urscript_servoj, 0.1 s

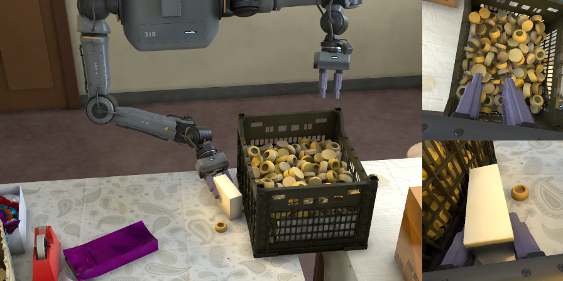R joints 23 6 -85 83 47 -42 -152, 465 129 51, 83 30 -47, 33 -94 -3, 46. L joints 129 90 -108 120 -81 2 -59, 447 443 375, 46 -10 -88, -2 -99 10, 30. Torso joints 420. Camera 1982 -47 1284, -82 7 -56, 10 100 -1
servoj([0.3982, 0.1013, -1.4833, 1.4567, 0.8201, -0.7300, -2.6528]) # right
rq_move(131) # right
servoj([2.2486, 1.5631, -1.8864, 2.0888, -1.4199, 0.0347, -1.0236]) # left
rq_move(173) # left
set_torso([0.420])

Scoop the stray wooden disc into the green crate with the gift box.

servoj([0.3854, 0.1019, -1.4613, 1.4626, 0.8013, -0.7176, -2.6079]) # right
rq_move(157) # right
servoj([2.2490, 1.5636, -1.8860, 2.0888, -1.4210, 0.0350, -1.0243]) # left
